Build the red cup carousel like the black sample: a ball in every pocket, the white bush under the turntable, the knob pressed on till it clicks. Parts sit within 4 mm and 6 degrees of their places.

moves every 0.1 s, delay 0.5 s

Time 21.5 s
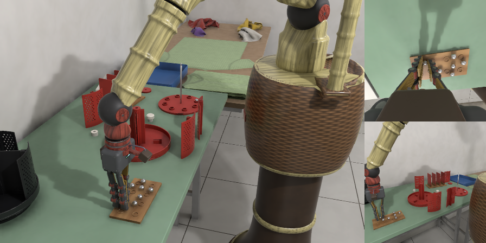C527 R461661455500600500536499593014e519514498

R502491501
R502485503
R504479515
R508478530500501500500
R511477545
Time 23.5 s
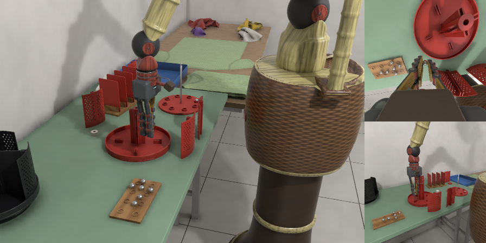C527 R476637521500600499543501590013e530479537

R512483557501502500500
R513484557501502500500
R513483558501502499500
R514484558502502499500
R513483558502502500500
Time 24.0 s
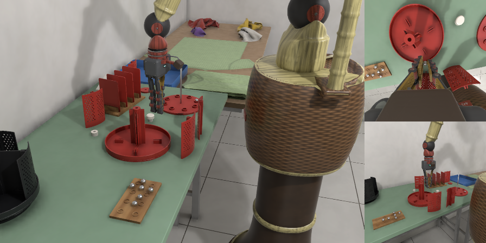C527 R483629552500600499547501589013e537471553

R513484557501502500500
R513484557501502499500
R512484558501502499500
R512483558
R511483558501502500500
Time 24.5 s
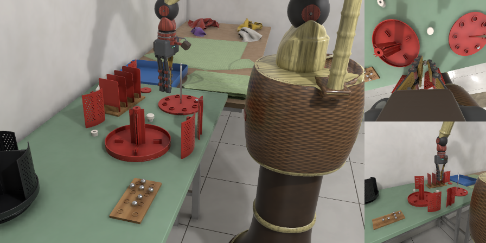C527 R489621580499600499550501587013e546465567

R511483557
R510484558501502499500
R508483558501502499500
R505486557501503500500
R501498554502502500500
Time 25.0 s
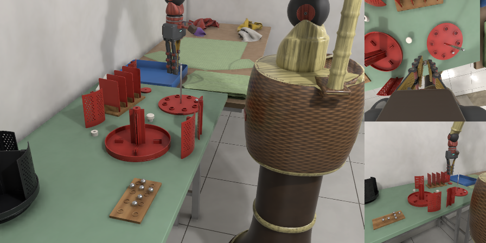C527 R494614605500600499552501585013e553462579

R498513548502502500500
R497534534501502499500
R497548521501502500500
R499558510501502500500
R499558505
